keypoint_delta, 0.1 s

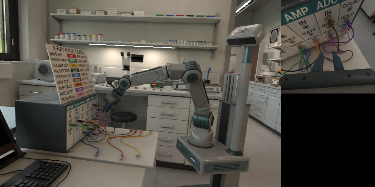R -192 280 1121, -52 81 27, 47 1 88, 23. Base. Camera 439, 1 15 99, 100 -6 0

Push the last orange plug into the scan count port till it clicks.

R546515505513501538532500525 B500500500
